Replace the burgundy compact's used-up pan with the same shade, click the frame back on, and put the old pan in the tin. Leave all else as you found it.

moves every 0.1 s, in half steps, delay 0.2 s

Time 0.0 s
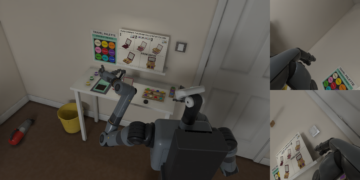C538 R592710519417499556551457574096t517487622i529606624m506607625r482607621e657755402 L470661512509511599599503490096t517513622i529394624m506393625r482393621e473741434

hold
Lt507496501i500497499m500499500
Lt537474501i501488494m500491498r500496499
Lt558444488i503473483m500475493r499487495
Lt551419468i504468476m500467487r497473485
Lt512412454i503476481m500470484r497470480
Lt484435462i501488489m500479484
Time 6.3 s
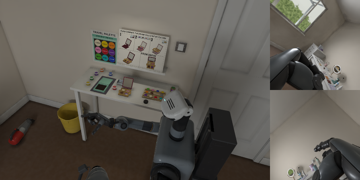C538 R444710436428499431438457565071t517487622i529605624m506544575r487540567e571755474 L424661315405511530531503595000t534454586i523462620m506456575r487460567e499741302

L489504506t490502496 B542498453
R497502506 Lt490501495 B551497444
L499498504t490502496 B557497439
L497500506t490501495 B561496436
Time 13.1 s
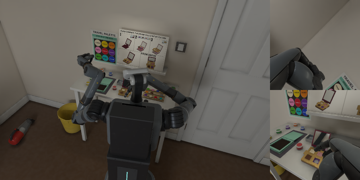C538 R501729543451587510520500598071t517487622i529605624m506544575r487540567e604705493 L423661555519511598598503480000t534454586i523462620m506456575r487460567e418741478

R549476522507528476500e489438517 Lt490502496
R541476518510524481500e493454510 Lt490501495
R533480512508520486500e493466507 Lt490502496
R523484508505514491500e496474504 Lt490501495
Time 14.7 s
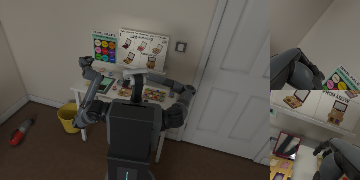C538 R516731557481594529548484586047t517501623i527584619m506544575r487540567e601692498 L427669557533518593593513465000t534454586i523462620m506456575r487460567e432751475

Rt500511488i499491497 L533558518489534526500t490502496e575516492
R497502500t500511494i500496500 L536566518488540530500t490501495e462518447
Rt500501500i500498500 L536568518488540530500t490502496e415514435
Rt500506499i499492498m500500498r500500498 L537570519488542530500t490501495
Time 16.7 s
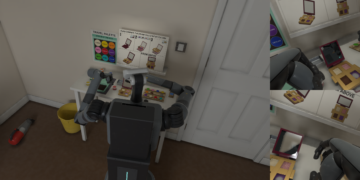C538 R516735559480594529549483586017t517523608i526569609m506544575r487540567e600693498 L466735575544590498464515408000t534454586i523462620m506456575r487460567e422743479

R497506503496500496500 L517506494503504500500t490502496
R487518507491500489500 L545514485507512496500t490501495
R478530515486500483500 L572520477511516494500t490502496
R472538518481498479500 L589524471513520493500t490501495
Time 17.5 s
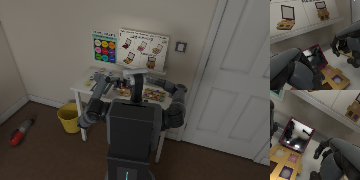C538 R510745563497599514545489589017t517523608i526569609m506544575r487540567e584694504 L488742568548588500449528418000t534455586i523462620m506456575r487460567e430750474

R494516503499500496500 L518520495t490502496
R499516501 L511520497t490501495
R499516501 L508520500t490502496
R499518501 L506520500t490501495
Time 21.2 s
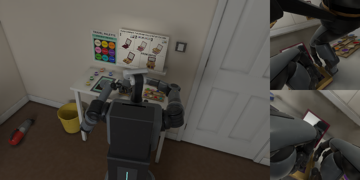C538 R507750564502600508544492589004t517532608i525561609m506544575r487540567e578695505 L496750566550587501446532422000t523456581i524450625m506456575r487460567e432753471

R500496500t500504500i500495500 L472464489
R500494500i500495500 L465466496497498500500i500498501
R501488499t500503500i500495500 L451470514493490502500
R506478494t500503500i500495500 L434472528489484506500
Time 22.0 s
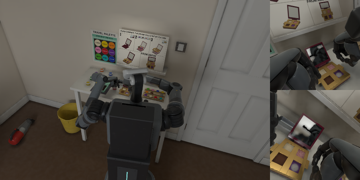C538 R510743561502600509544491590000t517538608i524551610m506544575r487540567e583692504 L473737572546589499457521412000t523456581i524452624m506456575r487460567e423746476

R560508447t502510494i499489493m500500497r500500497 L471490516
R558510448t503515490i499485488 L492498503499498501500
R553508451i499486489m500500497r500500497
R542506460t503512493i499489492m500500497r500500497
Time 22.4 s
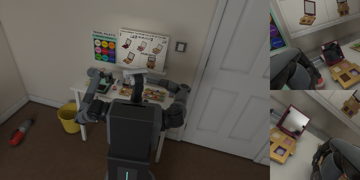C538 R523743550502600509544491589000t516541607i524549608m506544573r487540564e597691499 L465735576544590498463516408000t523456581i523453624m506456575r487460567e421742479

R524504478t504512494i499489492m500500497r500500497
Rm500500497r500500497
Rt504511494m500500497r500500497 L500500500
Ri499491493m500500497r500501498
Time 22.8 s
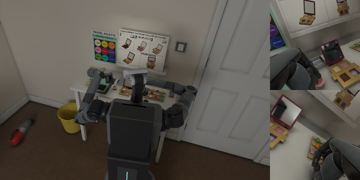C538 R529744544502600508544491589000t516542606i524548608m506544569r487540561e604691496 L466735575544590498463516408000t523456581i523453624m506456575r487460567e421743479

Rt503510495m500500497
Ri499490493r500501499
Rt504511494r500501499
hold
Rt504510495i499491494
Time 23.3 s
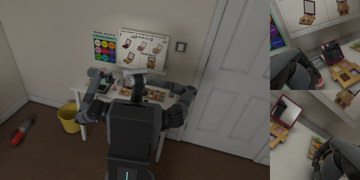C538 R528744544502600508544492589000t515542606i524548608m506544565r487542559e603691496 L466735575544590498463516408000t523456581i523453624m506456575r487460567e421743479

hold
hold
hold
hold
Rt503509495
Rr500500501
hold
Rt504509495
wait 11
R482504522i499492494 L531510491504508499500e517514494
R463506545t503503498i500498497m500500502r500499501 L562520479510516496500
R452508559500502500500t502491501i501511500m500500506r500499505 L582526473513520493500
R447508560t501483502i502518501m500500506r500499506e435512527 L590528470513524493500
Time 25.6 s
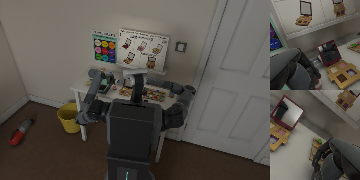C538 R524745549502600508544492589000t516542606i524549608m506544566r487542559e599692499 L473737573545589499458520411000t523456581i523453624m506456575r487460567e424745478

R449508559500502500500t501483501i502519501m500500506r500500506e437512522 L584530473511522491500
R453508557i501512501m500500505r500499504e438510518 L572528477510518493500
R465510542t500495500m500500503e452506512 L546524486507512496500
R478514523 L524522492503506497500
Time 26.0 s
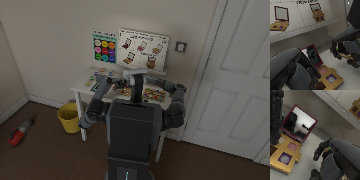C538 R513747562503600507545492589015t517525607i526569609m506544573r487541566e584694504 L491743568549587499446530421000t523456581i523453624m506456575r487460567e430750474

R489516512 L513520496
R494518506 L510520498
R496518501 L507520501
R497516500 L504520501
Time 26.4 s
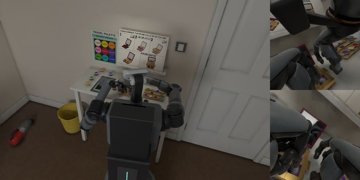C538 R510750566503600508545492589017t517523608i526570609m506544575r487540567e579695505 L495748567550586499444532423000t523456581i523453624m506456575r487460567e432752473

R499510499 L503512500
R500504500500502500500
hold
hold
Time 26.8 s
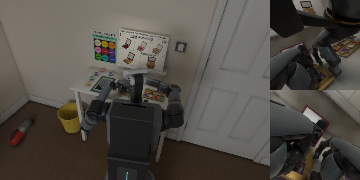C538 R509753566503600508546492589017t517523608i526570609m506544575r487540567e579696505 L496750567551586499444532423000t523456581i523453624m506456575r487460567e432752472

R496500501501500501500
R493500504t500503500i500497500
R496500504t500505500i499495500
hold
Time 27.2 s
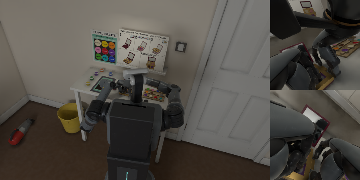C538 R508753566502600508546492588016t517524608i526569609m506544575r487540567e578696505 L496750567551586499444532423000t523456581i523453624m506456575r487460567e432752472

R499500501i499495500
Ri499495500
Rt501500499i500497499r500500499
Rt501501498i500497498m500500498r500501498
Rt501504499i500495498
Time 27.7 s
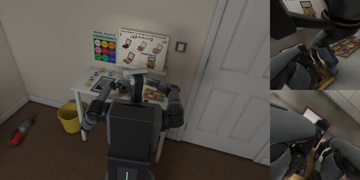C538 R508753567502600508546491588010t517527607i525564609m506544574r487540566e578696505 L496750567551586499444532423000t523456581i523453624m506456575r487460567e432752472

Rm500500497r500500498
Rr500500498
hold
R500498500t500503499
R500496500
R500494500
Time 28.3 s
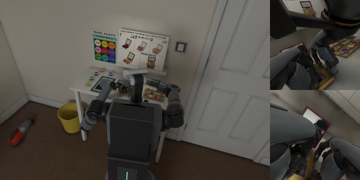C538 R508752567502600508546492588010t517528608i525564609m506544572r487541564e578696505 L496750567551586499444532423000t523456581i523453624m506456575r487460567e432752472

R500490500i500495497m500500499r500500499
R500490500t501505498i500493496m500500498r500500498
R500490500t501506498i500494498m500500497
Ri500496499r500501498
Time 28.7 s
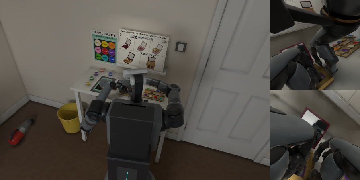C538 R508751566502600508546492588005t517530607i525559607m506544571r487541563e578695505 L496750567551586499444532423000t523456581i523453624m506456575r487460567e432752472

Rt500498502i500501503m500500505r500500505
Rt500501502i500498503r500499505
Rt500503501
Rt500505500i500495500 Li500501499
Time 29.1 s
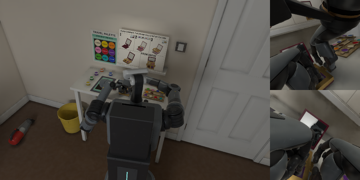C538 R508750566502600508546492588002t518532607i525557609m506544573r487540565e578695505 L496750567551586499444532423000t523456581i523453624m506456575r487460567e432752472

Rt499505500i499495500
Rt500497500i501507499
R504498499496500501500t499489501i501514500 Li500499500
R506498500493500502500t500486500i502517500 Li500500499
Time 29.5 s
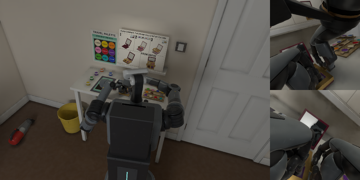C538 R508750566502600508546492588000t517537608i524553609m506544575r487540566e578695505 L496750567551586499444532423000t523457581i523453624m506456575r487460567e432752472

R504500501
R501504501
R501508499t500498500
R501512499
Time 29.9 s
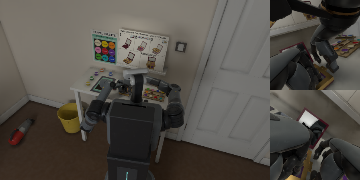C538 R509750566502600505546495589017t517523608i526570609m506544575r487540566e579695505 L496750567551586499444532423000t523457581i523453624m506456575r487460567e432752472

R501514501
R499512501 Li500500499
R496508501 Li500499500
R494504503
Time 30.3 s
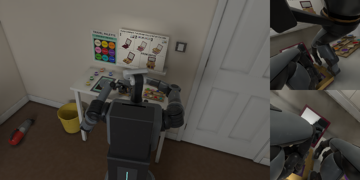C538 R509753566502600505546495589018t517523608i526570609m506544575r487540566e579696505 L496750567551586499444532423000t523457581i523453624m506456575r487460567e432752472

R496502501 Li500498500
Li500498500
Li500497500
hold
Rt501504500i500495500 Li500497500
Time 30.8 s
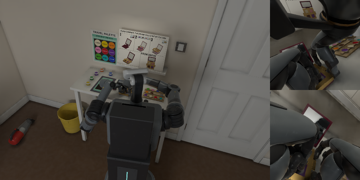C538 R508753566502600505546495589018t517523608i526570609m506544575r487540566e578696505 L496750567551586499444532423000t523457581i523453624m506456575r487460567e432752472

Rt501505500 L500506500i500496500
Ri500495500
Ri499494500 L500508500i500496501
Rt500502500i500499500 Li500496501
Rt500499500i500498499 Li500495501
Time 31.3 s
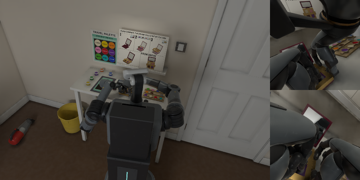C538 R508753566502600505546495589011t517527608i526566610m506544575r487540566e578696505 L496750567551586499444532423000t523457581i524452624m506456575r487460567e432752472

R499500501t501506497i499491495m500500498r500500499
R499498501t502513494i499484491m500500497r500500497
R499494501t503517493i499482490 Li500495501
R497492500m500500497r500500497
R499488499t503517493i499481490m500500497r500500497
R499486499t503518492m500500497r500500497
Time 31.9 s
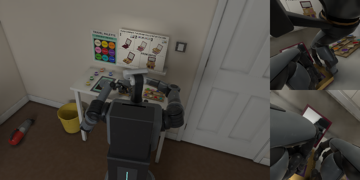C538 R508753567502600505546495588009t517528607i525564609m506544572r487540564e578696505 L496750567551586499444532423000t523456581i524451624m506456575r487460567e432752472

R500492500t502516494i498482490m500500497r500500497 Li500495501
Rt502517493i498480488m500500497r500500497
Rm500500497
Rm500500497r500501498
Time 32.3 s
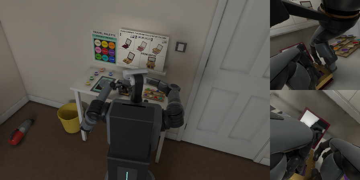C538 R508751567502600505546494588008t517529607i525564610m506544568r487540560e578695505 L496750567551586499444532423000t523456581i524451624m506456575r487460567e432752472

Rm500500497
L497500500
R500500500i499480487m500501499r500501499 L493482499
R500498500 L486466500
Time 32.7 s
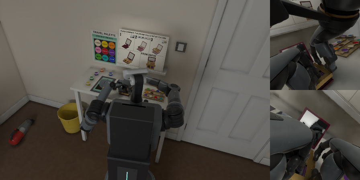C538 R508751567502600505546494588008t517529607i525564610m506544564r487541558e578695505 L496750567551586499444532423000t523456581i524450625m506456575r487460567e432752472

Rt503514494i499483489r500501499 L482460502i500501500
R501490499t503511496i499485491m500500499r500501499 L470462508497496503500i500502499
R501474499t502506498i499489494r500501499 L449468521493488504500
R504458493e508488500 L433474532489482506500i500502499
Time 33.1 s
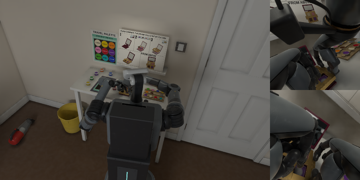C538 R508750566502600505546495589008t516529607i525564610m506545564r487542557e578695505 L492743567550586499444531423000t523456581i524451625m506456575r487460567e430750475

R514450480500498500500 L423474540487480507500
R529456467 L420476540487478507500
R542478454t502509497i499488493m500500501 L431478534490480507500
R550500442t502511496i499487492 L448484525492486506500
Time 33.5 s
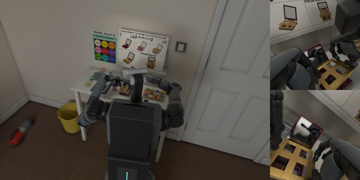C538 R510741563502600506545494589009t517528607i525563610m506545563r486543556e583691504 L477738574546589498455522414000t523456581i523453623m506456575r487460567e425744480

R555508440500498500500t503513495i499485490 L475492512
R554508441t503515494i499483489 L494498503
R550508442497498500500t503517493i498482488
R539508454t503518493i498481487
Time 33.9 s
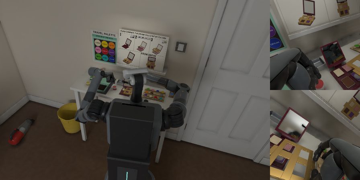C538 R522740551501600506544494589009t517528607i525563610m506545563r486543556e598691499 L467735579544590497461516409000t523456581i523453623m506456575r487460567e423741482

R519504477e521508487
Rt504517493
Rt504512496i499485491m500500499
Rt503507498i499489493
